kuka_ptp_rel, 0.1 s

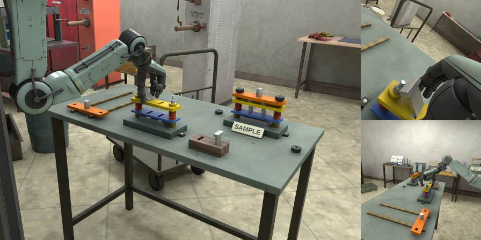R joints -22 -11 129 19 -80 -21, 415 227 125, 3 9 -100, 68 73 9, 57, tips 20 16 149, 31 93 150, 9 92 150, -13 48 79. Torso joints 708. Base. Camera 218 -998 507, 24 90 -36, 97 -24 4

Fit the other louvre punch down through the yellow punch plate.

PTP_REL {A1 0.64, A2 0.43, A3 0.85, A4 0.34, A5 -1.39, A6 -0.11}
GRIP(53.0)
